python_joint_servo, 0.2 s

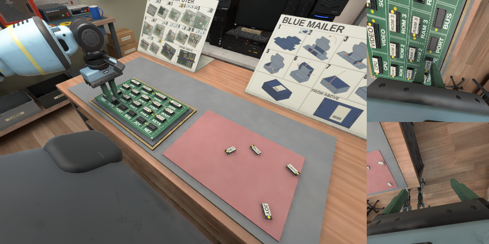R joints 152 57 -87 103 -65 114 -128, 436 -317 283, 0 0 -100, 0 -100 0, 110. L joints 118 94 -85 106 91 -94 -77, 386 548 58, 0 0 -100, -100 -1 0, 15. Torso joints 371. Base. Head 39 46. Camera 189 51 412, 53 44 -73, 63 -77 0
right.servo_j([2.652, 0.996, -1.521, 1.791, -1.128, 1.997, -2.240])
right.gripper.move(0.110)
left.servo_j([2.067, 1.635, -1.477, 1.854, 1.593, -1.635, -1.345])
left.gripper.move(0.015)
torso.move(0.371)
base.move(0.000, 0.000, 0.000)
head.move(0.686, 0.811)

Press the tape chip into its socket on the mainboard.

left.servo_j([2.065, 1.633, -1.478, 1.856, 1.591, -1.631, -1.343])
left.gripper.move(0.008)
head.move(0.684, 0.811)
